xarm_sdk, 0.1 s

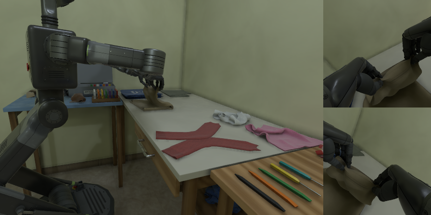R 570 -56 946, 36 21 -91, 92 5 38, 0, tips 17 39 123, 22 50 126, 2 47 126, -12 45 121, -28 49 109. L 586 68 947, 32 -33 -89, -89 22 -40, 0, tips 17 -35 123, 22 -51 126, 2 -46 125, -13 -48 121, -28 -49 109. Base. Camera -115 -1014 1139, 58 77 -26, 80 -60 4
right.set_servo_cartesian([570.4, -56.2, 946.3, 157.3, -10.3, 97.6])
right.set_gripper_position(0)
right.move_thumb(16.7, 38.9, 123.3)
right.move_index(22.4, 50.2, 125.6)
right.move_middle(2.2, 46.9, 125.7)
right.move_ring(-12.1, 45.4, 120.7)
right.move_little(-28.0, 49.2, 109.4)
left.set_servo_cartesian([585.6, 67.8, 946.7, -155.9, -12.7, -109.7])
left.set_gripper_position(0)
left.move_thumb(17.2, -35.2, 123.3)
left.move_index(22.4, -51.2, 126.0)
left.move_middle(2.4, -46.2, 125.3)
left.move_ring(-12.9, -47.7, 121.3)
left.move_little(-27.6, -48.8, 109.5)
base.move(0.0, 0.0, 0.0)

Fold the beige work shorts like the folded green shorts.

right.set_servo_cartesian([560.2, -52.4, 936.0, 157.0, -7.0, 98.1])
right.move_thumb(18.7, 66.6, 109.9)
right.move_index(19.1, 32.0, 116.9)
right.move_middle(5.2, 37.9, 120.2)
right.move_ring(-12.3, 47.0, 121.6)
right.move_little(-27.9, 50.0, 109.4)
left.set_servo_cartesian([576.4, 70.2, 935.8, -153.5, -12.4, -109.8])
left.move_thumb(18.8, -63.3, 110.4)
left.move_index(18.3, -30.3, 116.1)
left.move_middle(5.2, -37.5, 120.2)
left.move_ring(-12.8, -47.3, 121.2)
base.move(0.2, 0.0, 0.0)
